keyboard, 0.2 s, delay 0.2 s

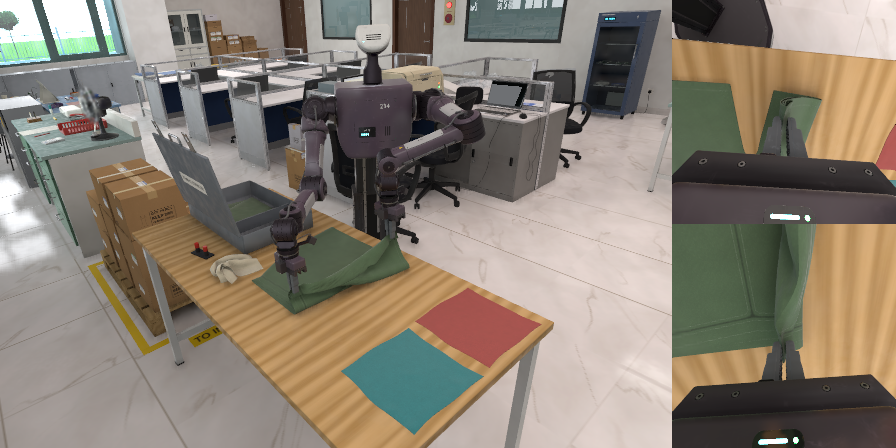R -178 797 1156, 4 100 -5, 64 -6 -77, 5. L 161 754 1413, 4 100 -5, 64 -6 -77, 6. Base. Camera 1674, -2 44 90, 100 5 0

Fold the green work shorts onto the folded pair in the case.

R> a1 f1 x5 L> a1 s1 B -43 -32 0.0
